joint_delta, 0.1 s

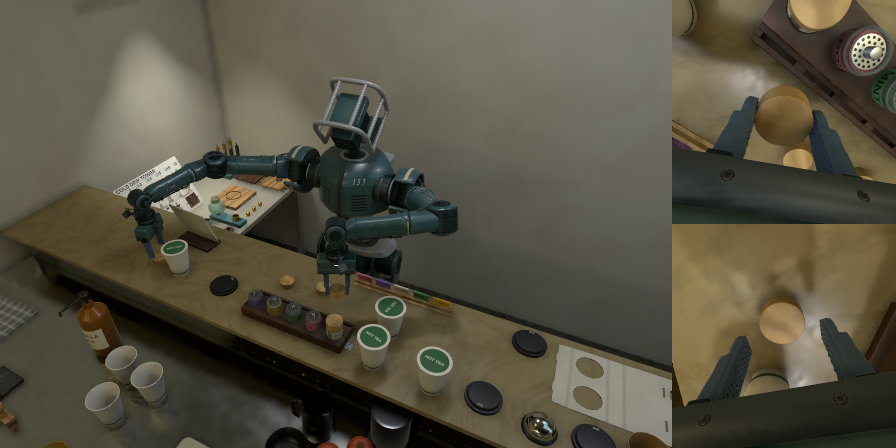R joints 107 57 -117 47 -75 88 -122, 514 -563 63, -1 0 -100, -94 -33 1, 66. L joints 114 36 -105 101 -78 86 -92, 468 151 114, 10 6 -99, 43 -90 -1, 49. Torso joints 502. Base. Camera 1340 615 1063, -72 -38 -58, -46 89 -2

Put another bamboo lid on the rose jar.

L506421493379496506481491 B500500500
